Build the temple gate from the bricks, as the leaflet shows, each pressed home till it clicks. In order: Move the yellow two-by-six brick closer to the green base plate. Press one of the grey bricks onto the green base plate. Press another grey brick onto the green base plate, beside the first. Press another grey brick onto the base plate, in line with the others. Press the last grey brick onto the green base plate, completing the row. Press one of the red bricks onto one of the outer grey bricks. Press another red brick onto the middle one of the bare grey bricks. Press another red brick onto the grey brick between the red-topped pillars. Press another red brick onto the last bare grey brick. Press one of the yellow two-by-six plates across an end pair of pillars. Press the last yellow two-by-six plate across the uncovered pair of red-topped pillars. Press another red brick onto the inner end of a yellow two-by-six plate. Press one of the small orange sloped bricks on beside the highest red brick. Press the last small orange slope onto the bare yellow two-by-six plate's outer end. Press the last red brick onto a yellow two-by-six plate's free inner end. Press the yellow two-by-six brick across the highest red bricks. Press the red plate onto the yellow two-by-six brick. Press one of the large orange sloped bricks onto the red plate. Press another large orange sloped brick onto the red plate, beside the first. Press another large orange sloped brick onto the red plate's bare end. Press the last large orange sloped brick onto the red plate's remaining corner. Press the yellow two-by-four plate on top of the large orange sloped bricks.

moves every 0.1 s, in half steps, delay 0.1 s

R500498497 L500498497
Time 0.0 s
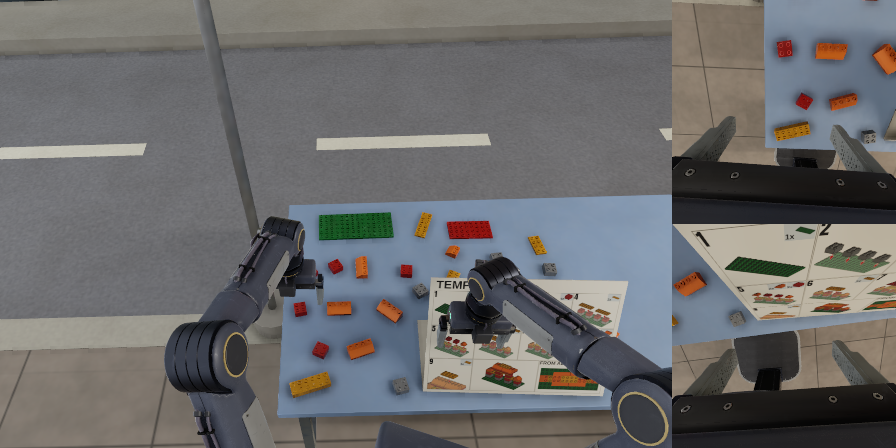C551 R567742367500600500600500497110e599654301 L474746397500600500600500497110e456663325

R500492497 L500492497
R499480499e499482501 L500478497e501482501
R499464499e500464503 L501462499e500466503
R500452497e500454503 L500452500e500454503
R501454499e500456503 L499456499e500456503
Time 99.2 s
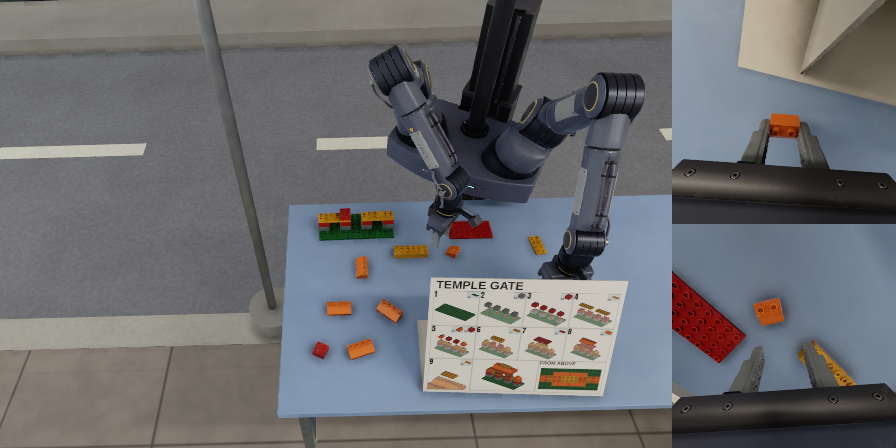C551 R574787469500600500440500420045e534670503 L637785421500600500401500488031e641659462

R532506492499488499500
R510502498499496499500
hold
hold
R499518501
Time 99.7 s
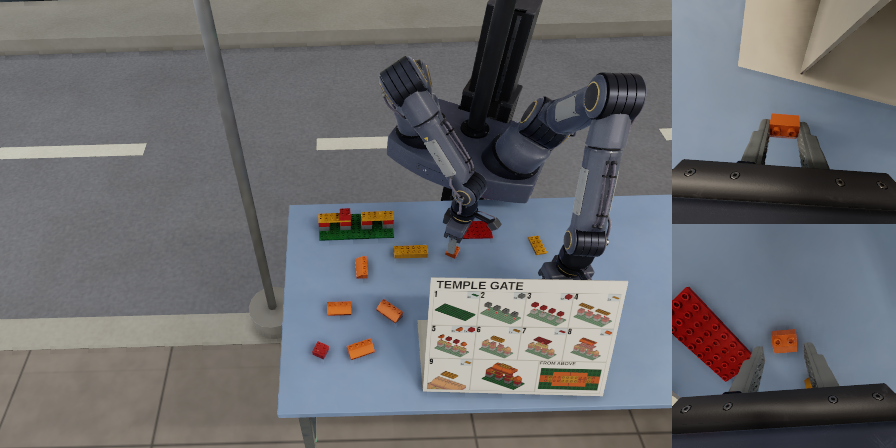C551 R582789467500600500448501415045e539673500 L637785421500600500401500488031e641659462

R499536501
R499542501e504530479 L500498503499502499500
R499532501
R499518501
hold
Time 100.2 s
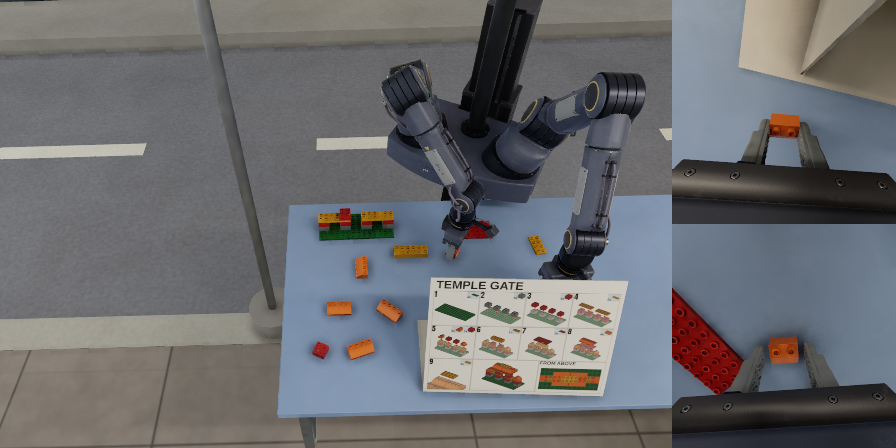C551 R582796467500600501448501415045e540678496 L637785421500600500401500489031e641658462

hold
R500498503 L499498501
R500498503500500500460
R500498503500500500460
R499500501500500500460
hold
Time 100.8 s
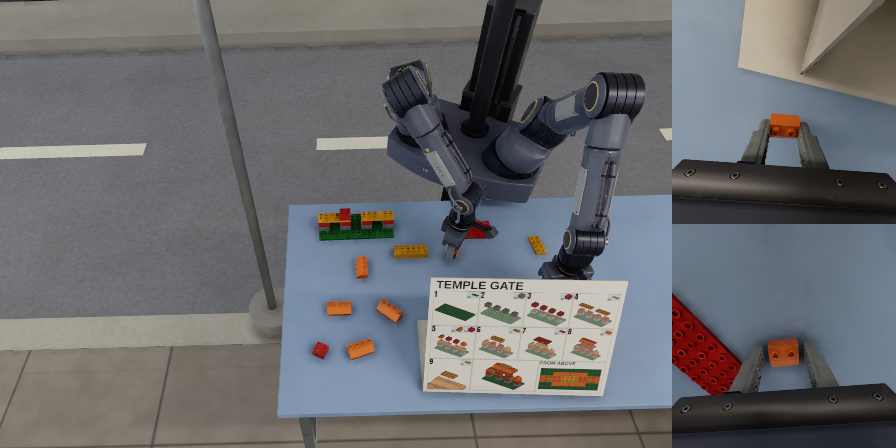C551 R582797467500600501448501415041e540679496 L637785421500600500401500489031e641659462

R499498501500500500466
hold
R500494503 L496498504
R496476504500498500500 L478498518500510500500
R486454506500494500500 L457498534500524500500
R454444514499490499500 L438498546500534500500
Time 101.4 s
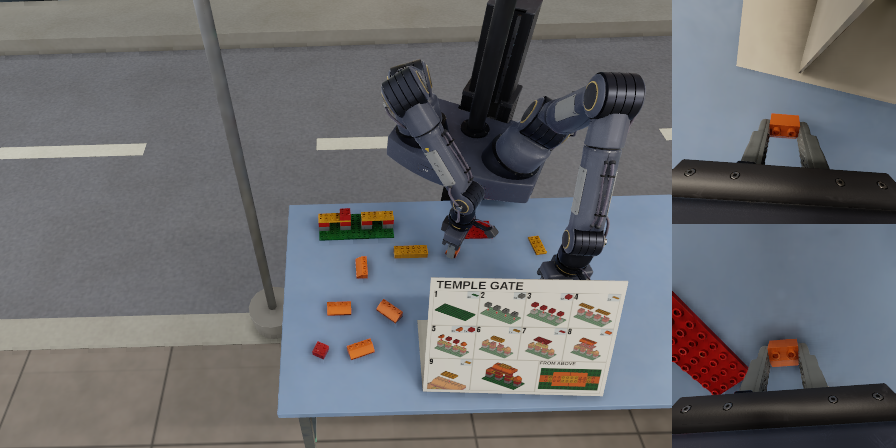C551 R582795467500600501448501414031e539678497 L636785422500600500400500491031e640658462

R423448523500486500500 L431498550500538500500
R403458527500482500500 L428498553500540500500
R399468528500480500500 L428498553500540500500
R393474531500482500500 L427498554500540500500
R393474531500482500500 L427498554500540500500
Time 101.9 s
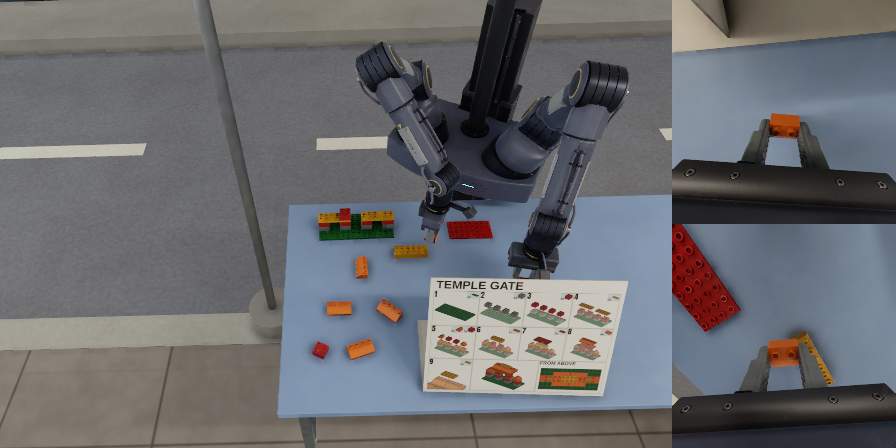C551 R563783472501600500460500408031e523668509 L619785435500600500403500524031e632655466

R395474530501482501500 L428498553500540500500
R398476530501482501500 L429498552501540501500
R396476531500482500500 L429498552500540503500
R395476530500482500500 L429500554500540500500
R393480529500482500500 L428500553500538500500
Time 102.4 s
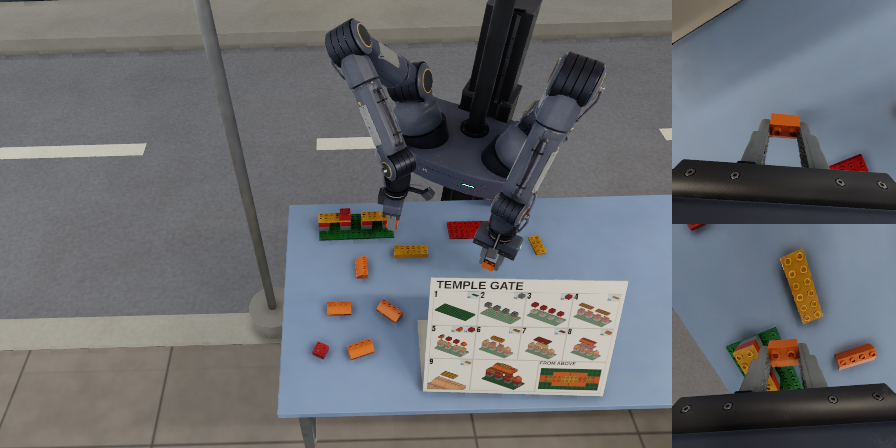C551 R535777479501600500476501403031e506664527 L600785448500600500418500557031e622654471

R393484529500482500500e457502566 L429500552500538500500
R395490530499482501500e461506562 L429498552500540503500
R395494530499482501500 L429498552501540501500
R396502528501482501500 L429498552500540500500
R400510527501482501500 L429500552500540500500
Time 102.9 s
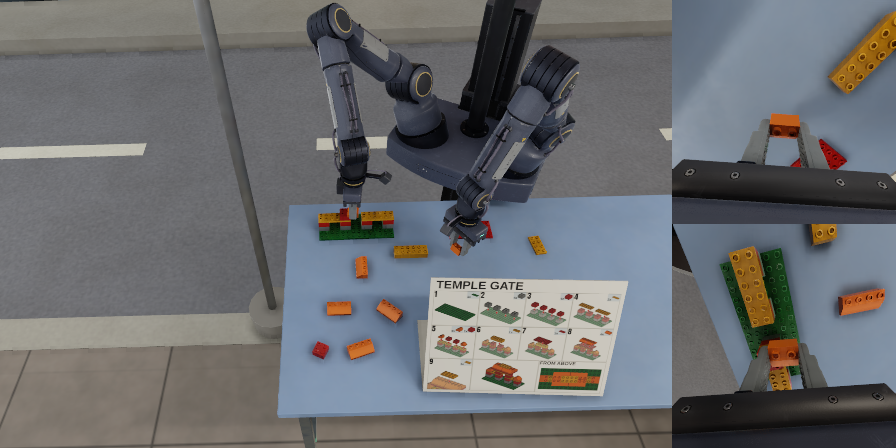C551 R507774487501600500491500400031e496663545 L581785462500600500443500582031e610655477

R419516522499484501500 L429498552499538501500
R440516517499488501500 L429498552500540500500
R468510511 L428498553500542500500
L432500551501540501500
R501498501 L439500547501536501500
